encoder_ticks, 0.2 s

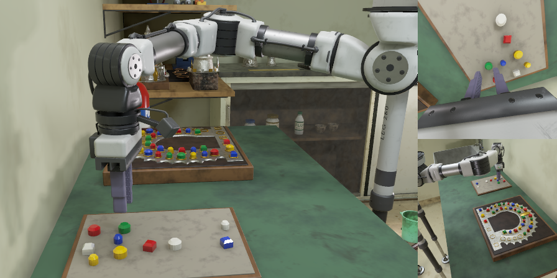R joints 38 99 -95 96 98 -84 72, 765 92 70, 0 0 -100, 25 97 0, 27. Torso joints 596. Base. Camera 743 753 364, -17 -94 -28, -98 18 1
2478,3171,962,3143,3163,1094,2865,27,596,0,0,2048

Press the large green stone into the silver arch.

2476,3160,955,3144,3150,1103,2868,27,596,0,0,2048
